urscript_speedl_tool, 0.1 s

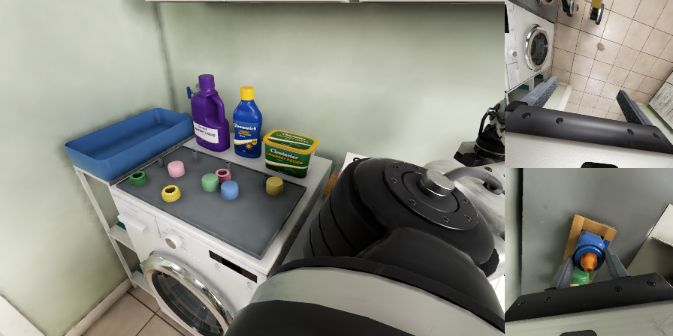R 527 398 465, 0 100 0, 4 0 -100, 54. L -365 63 -60, 0 100 0, -45 0 -89, 110. Base. Head -63 34. Camera 514, 0 56 83, 100 0 0

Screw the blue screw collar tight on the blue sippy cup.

speedl(in_tool([0.010, 0.000, -0.009, 0.00, 0.00, 1.02]), a=5) # right
rq_move(163) # right
speedl(in_tool([0.000, 0.000, 0.000, 0.00, 0.00, 0.00]), a=5) # left
rq_move(0) # left
set_base([0.000, 0.000, 0.00])
set_head([0.00, 0.00])
